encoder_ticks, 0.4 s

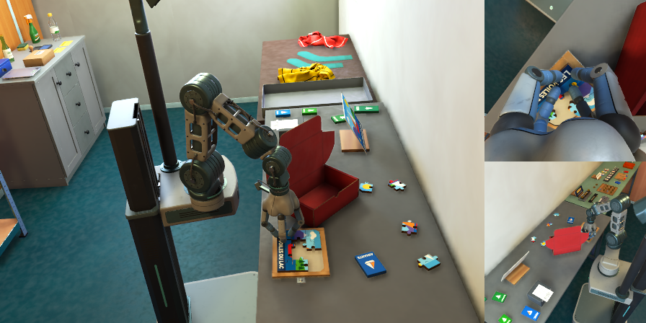R joints 89 -58 1 139 0 40 -19, 280 -298 34, 0 0 -100, 98 -21 0, 24, tips 0 -20 158, 27 0 158, 0 23 157, -26 0 158. Torso joints 577. Base. Camera 91 -1467 1022, 6 85 -52, 98 -14 -11
3064,1388,2059,3624,2047,2506,1828,24,0,-20,158,27,0,158,0,23,157,-26,0,158,577,0,0,2048

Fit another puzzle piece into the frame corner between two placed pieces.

3064,1388,2059,3624,2048,2506,1828,47,0,-34,157,36,0,157,0,37,157,-36,0,157,577,0,0,2048
